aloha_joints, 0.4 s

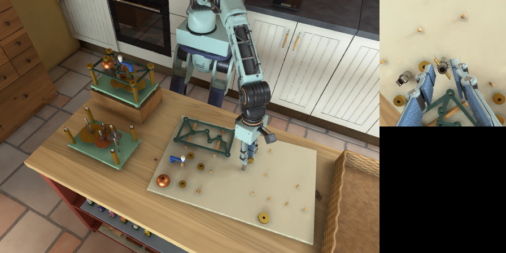R joints -34 61 4 55 1 59 -38, 573 423 925, 3 12 -99, 96 -28 0, 30. Torso joints 402. Base. Camera 1120 446 1703, -58 -26 -77, -43 90 1
[-0.600, 1.061, 0.068, 0.956, 0.023, 1.029, -0.671, 0.22, 0.402, 0.000, 0.000, 0.000]

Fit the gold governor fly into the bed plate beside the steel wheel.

[-0.599, 1.076, 0.069, 0.959, 0.022, 1.011, -0.673, 0.22, 0.402, 0.000, 0.000, 0.000]
